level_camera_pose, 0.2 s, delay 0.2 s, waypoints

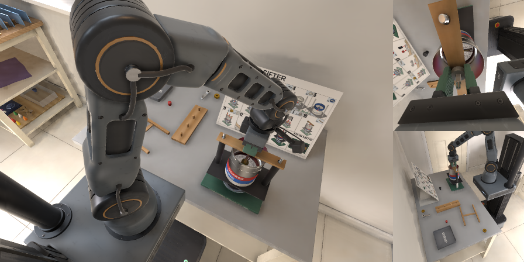R 186 486 335, 0 100 0, -47 0 -88, 25. Base. Camera 741, 4 78 62, 100 -5 0
R546622334500600500453500412025 B500500500

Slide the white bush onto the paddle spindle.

R546622334500600500453500412048
